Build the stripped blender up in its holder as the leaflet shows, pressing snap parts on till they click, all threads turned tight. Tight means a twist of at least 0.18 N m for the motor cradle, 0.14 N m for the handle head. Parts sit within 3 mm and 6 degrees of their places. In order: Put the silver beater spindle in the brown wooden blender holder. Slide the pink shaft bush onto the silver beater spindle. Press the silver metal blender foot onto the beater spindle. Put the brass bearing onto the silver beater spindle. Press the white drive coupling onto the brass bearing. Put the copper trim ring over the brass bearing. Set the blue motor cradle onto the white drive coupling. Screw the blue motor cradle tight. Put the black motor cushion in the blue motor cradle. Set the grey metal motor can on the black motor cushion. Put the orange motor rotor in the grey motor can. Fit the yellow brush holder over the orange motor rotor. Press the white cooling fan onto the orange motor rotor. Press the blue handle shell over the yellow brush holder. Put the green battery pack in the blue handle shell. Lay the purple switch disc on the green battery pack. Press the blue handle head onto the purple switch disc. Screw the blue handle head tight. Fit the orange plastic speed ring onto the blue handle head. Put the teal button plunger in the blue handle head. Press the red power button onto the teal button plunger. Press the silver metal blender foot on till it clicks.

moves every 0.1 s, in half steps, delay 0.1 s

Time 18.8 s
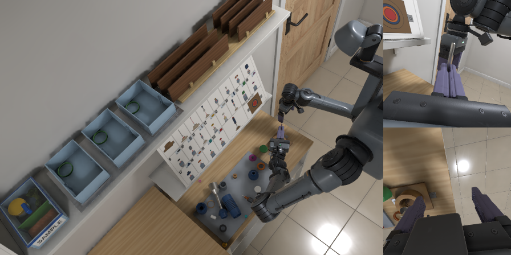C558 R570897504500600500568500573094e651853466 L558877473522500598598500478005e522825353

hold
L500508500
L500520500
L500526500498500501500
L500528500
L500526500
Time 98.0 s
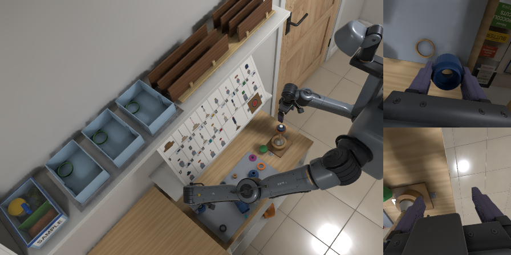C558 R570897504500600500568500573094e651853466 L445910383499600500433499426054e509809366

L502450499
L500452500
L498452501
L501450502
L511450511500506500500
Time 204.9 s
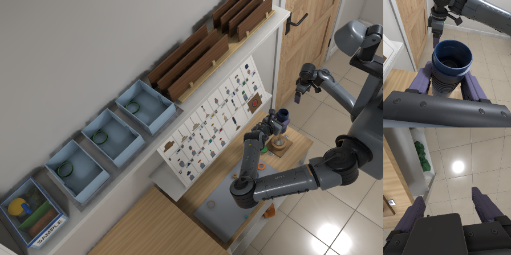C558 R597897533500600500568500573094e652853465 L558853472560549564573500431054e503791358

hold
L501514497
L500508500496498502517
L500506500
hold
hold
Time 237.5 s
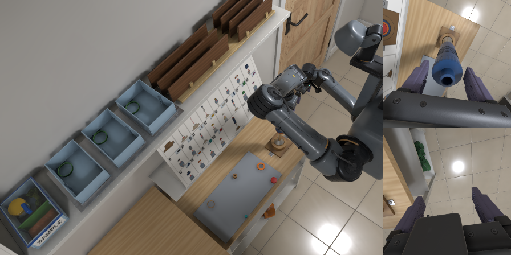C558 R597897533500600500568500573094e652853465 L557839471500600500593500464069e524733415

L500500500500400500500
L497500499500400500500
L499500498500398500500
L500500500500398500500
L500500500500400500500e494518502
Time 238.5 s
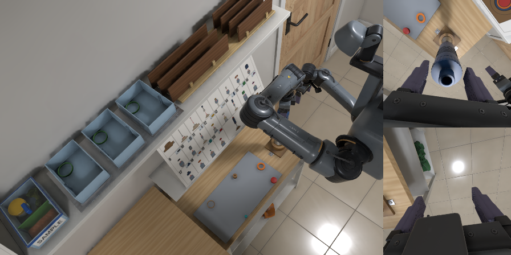C558 R597897533500600500568500573094e652853465 L556839471500600500511500599069e518743414

L501500497500400500500
L501502497500400500500e503498501
L500500500500400500500e505492502
L500498500500400500500
L500500500500402500500e503498501
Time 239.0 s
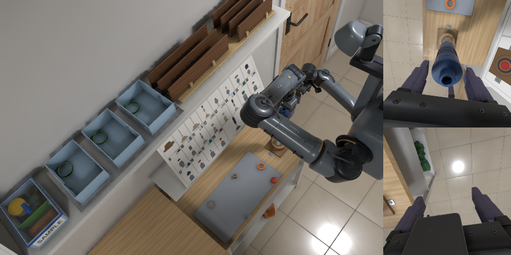C558 R597897533500600500568500573094e652853465 L557839471500600500425500566069e518742414

L500500500500418500500e507488501
L500500500500440500500
L500500500500466500500
hold
hold
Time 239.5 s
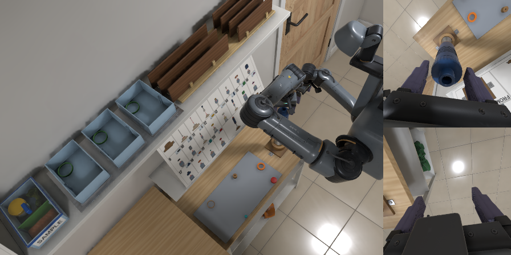C558 R597897533500600500568500573094e652854465 L557839471500600500400500505069e518742414

L500500500500502500460
L500500500500500500460
L500500500500500500460
hold
hold
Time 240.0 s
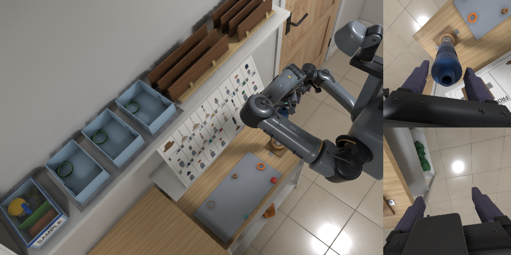C558 R597897533500600500568500573094e652854465 L557838471500600500400500505069e518742414

L500500500500500500460
L500500500500504500490
L500502500500524500490
L500504500500548500490
L499506498500572500500e507484501
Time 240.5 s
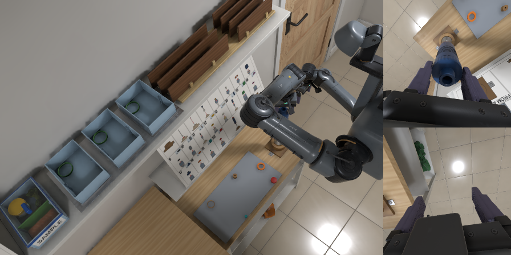C558 R597897533500600500568500573094e652854465 L557838471500600500401500513056e518742414

L499508498500592500500
L499508498500600500500
L501510497498602501500e512482504
L501510497498602501500e515478505
L499510498498602501500e515480505
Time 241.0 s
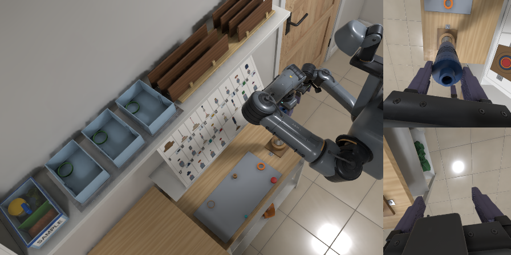C558 R597897533500600500568500573094e652853465 L557839471500600500443500582056e521737414

L499510498497602499500e513484505
L501510497497602499500e515482505
L501510497500602500500e518480506
L501510497500602500500e518480508
L502510499498602501500
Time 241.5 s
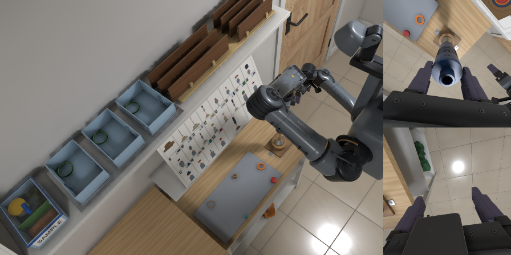C558 R597897533500600500568500573094e652854465 L557839471500600500534500594056e525731415

L502510499498602501500
L501510497498602501500
L501510497500602500500e523480508
L501510497500602500500e527478508
L502510499498602501500
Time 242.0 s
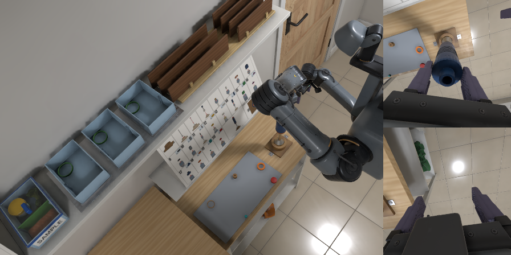C558 R597897533500600500568500573094e652853465 L557839471500600500599500516056e531723416

L502510499498602501500
L501510497500602500500
L501510497500602500500e506498504
L501510497500602500500e502504504
L501510497500602500500e497506503
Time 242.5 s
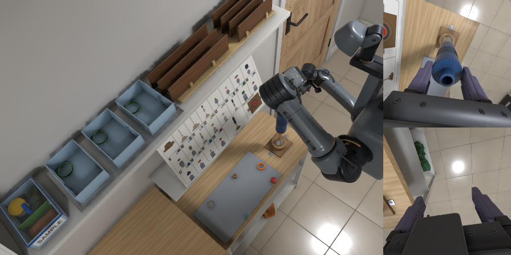C558 R597897533500600500568500573094e652854465 L557839471500600499570499428056e535720417

L501510497500602500500e502500506
L501510497500602500500e497506503
L501510497500598500500e500504504
L501510497500582500500
L501510497500562500500
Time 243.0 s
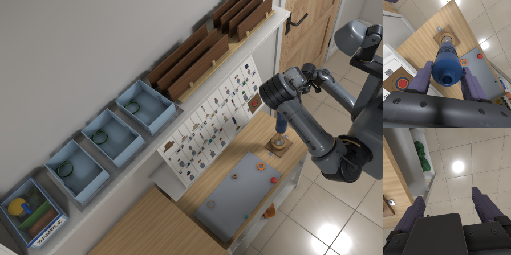C558 R597897533500600500568500573094e652853465 L557839471500600500492500400056e536720417

L501510497500534500500
L501510497500512500500
hold
hold
L501510497500500500513
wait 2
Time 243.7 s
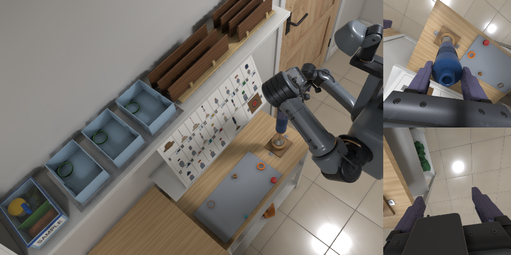C558 R597897533500600500568500573094e652853465 L557839471500600500463500407056e537718417

hold
hold
hold
L500498500500488500500
L500498500500466500500
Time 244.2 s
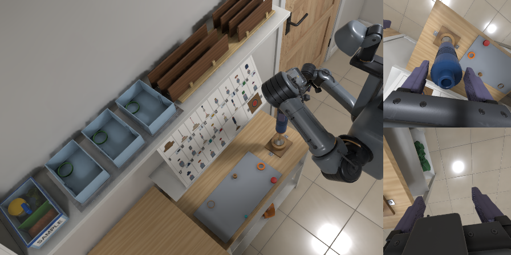C558 R597897533500600500568500573094e652853465 L557840470500600500463500407069e537719418

L501496502500440500500
L499496503500418500500
L499496503500404500500
L501498502500400500500e481518495
L501498502501400502500
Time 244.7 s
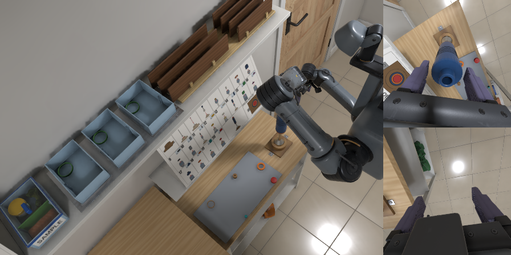C558 R597897533500600500568500573094e652853465 L557839471500600499533499406069e532724416

L501500502501400502500
L498500501500400500500
L498500501502400499500e481522497
L500500500500400500500
L500502500500400500500
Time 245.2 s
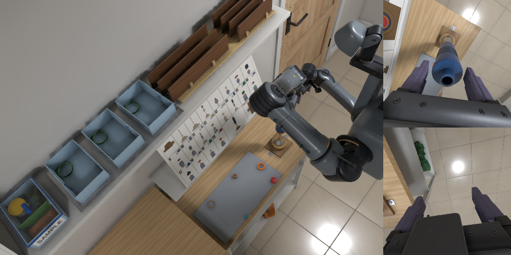C558 R597897533500600500568500573094e652854465 L557839471500600500593500464069e527729415

L500502500501400502500
L500500500501400502500e487518499
L500500500500400500500
L498500501500400500500
L499502498500400500500e488522498
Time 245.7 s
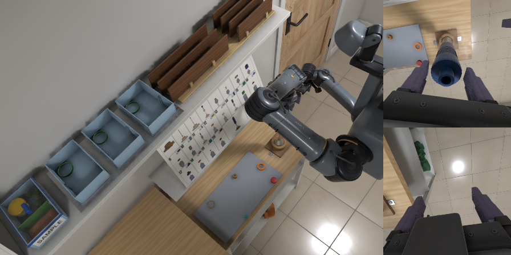C558 R597897533500600500568500573094e652853465 L557839471500600500578500563069e522736415

L499500498500400500500
L500500500500400500500
L500500500500400500500e488520498
L500500500500400500500
L500500500500400500500
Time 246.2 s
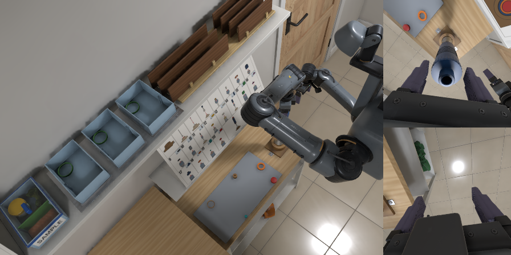C558 R597897533500600500568500573094e652854465 L557839471500600500503500600069e519741414

L500502500500400500500e498508501
L502500499500400500500e505490502
L501500497500400500500
L500500500500400500500e500502500
L500502500500410500500e507488501
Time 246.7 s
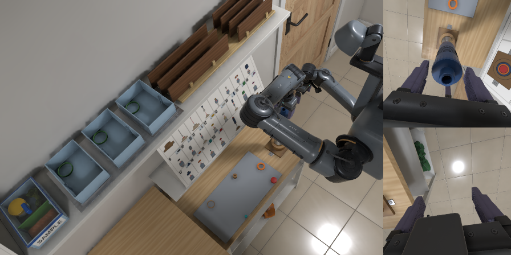C558 R597897533500600500568500573094e652853465 L557839471500600500420500560069e518743414

L500500500500430500500
L500500500500454500500
L500500500500478500500
hold
hold
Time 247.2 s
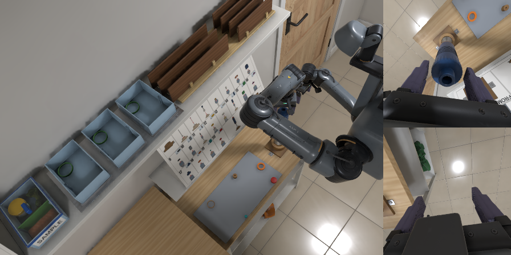C558 R597897533500600500568500573094e652853465 L557839471500600500400500508069e518743414

L500500500500502500460
L500500500500502500460
L500500500500500500460
hold
L500500500500500500460
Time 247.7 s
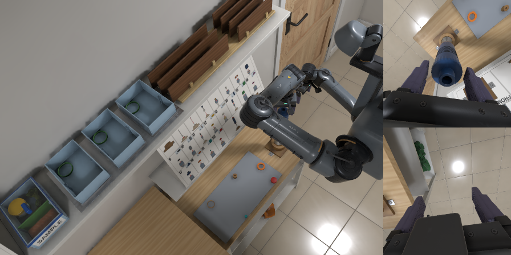C558 R597897533500600500568500573094e652853465 L557839471500600500400500508064e518743414

L500500500500500500490
L500500500500514500490
L500502500500536500490
L499504498500562500500
L499506498500586500500e510482502
